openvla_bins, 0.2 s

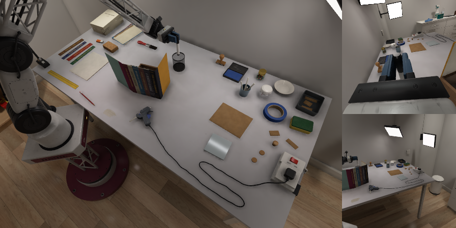R 29 -442 1083, 76 47 -45, -64 68 -37, 19. Camera 903, -8 -54 -84

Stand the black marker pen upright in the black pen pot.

130 143 152 128 128 128 0
